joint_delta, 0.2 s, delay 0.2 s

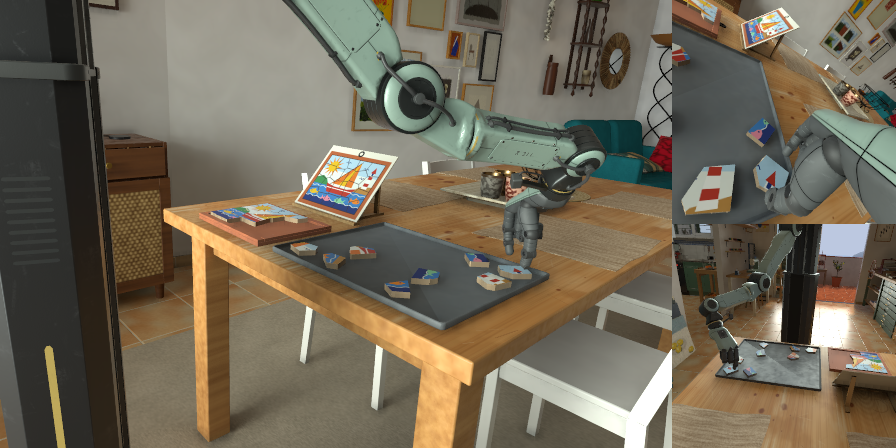R joints 5 37 46 37 -77 -84, 696 69 53, 0 0 -100, 30 95 0, 36, tips 19 18 149, 19 94 150, 8 53 90, -13 49 80. Torso joints 698. Base. Camera -23 -691 371, 36 89 -27, 93 -36 5

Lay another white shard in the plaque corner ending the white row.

R498517432508541470501t500500500i500500500m500500500r500500500 B500500500
